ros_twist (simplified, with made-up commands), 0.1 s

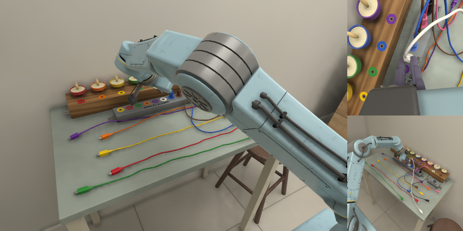R 703 150 867, 32 -55 -77, -86 -51 0, 11. Base. Camera 91 419 1244, 71 -38 -60, -45 -89 2

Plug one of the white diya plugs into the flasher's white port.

twist: {linear: {x: -0.004, y: 0.001, z: -0.025}, angular: {x: -0.05, y: 0.00, z: -0.04}}
gripper: {position: 0.000}
cmd_vel: {linear: {x: 0.000, y: 0.000}, angular: {z: 0.00}}
